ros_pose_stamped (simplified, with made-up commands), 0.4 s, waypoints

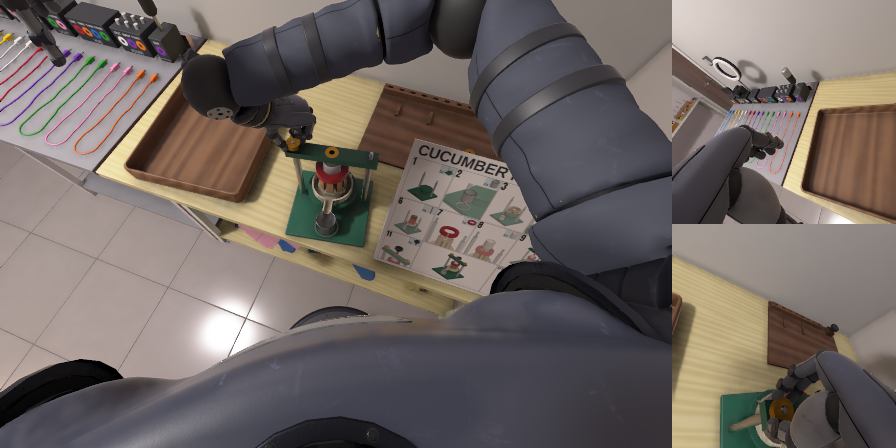R 501 -5 210, 0 0 -100, 54 -84 0, 19, tips 14 27 124, 23 58 125, 3 64 126, -10 43 56, -22 42 51. L 552 269 431, 1 0 -100, -97 -26 -1, 96, tips 15 12 123, 21 -106 124, 4 -106 125, -13 -107 122, -28 -104 102. Base. Head -12 66. Camera 108 -12 654, 40 -8 -91, -21 -98 0
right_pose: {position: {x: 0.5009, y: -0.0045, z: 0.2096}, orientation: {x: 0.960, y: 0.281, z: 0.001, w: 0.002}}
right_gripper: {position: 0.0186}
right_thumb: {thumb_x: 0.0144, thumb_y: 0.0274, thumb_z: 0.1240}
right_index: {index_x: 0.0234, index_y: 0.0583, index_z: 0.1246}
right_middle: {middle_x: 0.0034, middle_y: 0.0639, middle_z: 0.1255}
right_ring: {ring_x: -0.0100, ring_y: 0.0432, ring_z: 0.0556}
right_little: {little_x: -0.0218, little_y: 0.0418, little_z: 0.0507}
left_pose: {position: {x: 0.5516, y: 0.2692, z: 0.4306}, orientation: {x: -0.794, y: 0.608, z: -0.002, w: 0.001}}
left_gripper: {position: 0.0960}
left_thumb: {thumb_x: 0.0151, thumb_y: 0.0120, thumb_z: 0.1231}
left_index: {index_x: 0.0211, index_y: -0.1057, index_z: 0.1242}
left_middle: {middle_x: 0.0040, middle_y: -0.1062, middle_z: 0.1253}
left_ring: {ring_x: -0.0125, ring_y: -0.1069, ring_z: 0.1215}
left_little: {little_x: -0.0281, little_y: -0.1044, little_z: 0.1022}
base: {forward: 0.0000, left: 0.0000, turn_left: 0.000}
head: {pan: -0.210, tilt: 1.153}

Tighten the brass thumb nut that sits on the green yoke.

right_pose: {position: {x: 0.5001, y: -0.0058, z: 0.2094}, orientation: {x: 0.961, y: 0.278, z: 0.001, w: 0.001}}
right_gripper: {position: 0.0259}
right_thumb: {thumb_x: 0.0113, thumb_y: 0.0229, thumb_z: 0.1237}
right_index: {index_x: 0.0220, index_y: 0.0617, index_z: 0.1245}
right_middle: {middle_x: 0.0046, middle_y: 0.0685, middle_z: 0.1257}
right_ring: {ring_x: -0.0101, ring_y: 0.0435, ring_z: 0.0554}
right_little: {little_x: -0.0212, little_y: 0.0413, little_z: 0.0511}
left_pose: {position: {x: 0.5512, y: 0.2689, z: 0.4301}, orientation: {x: -0.794, y: 0.608, z: -0.002, w: 0.001}}
base: {forward: -0.0001, left: 0.0000, turn_left: 0.001}
